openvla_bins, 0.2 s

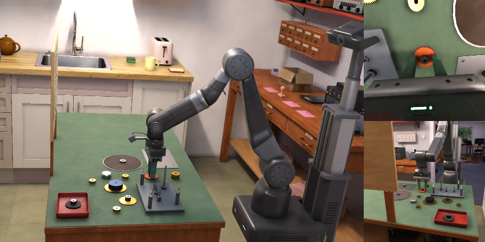R -118 204 1801, -10 94 32, -24 -34 91, 35. Base. Camera 798, 10 -94 -32

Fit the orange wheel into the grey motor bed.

128 128 128 128 128 128 0 128 128 128
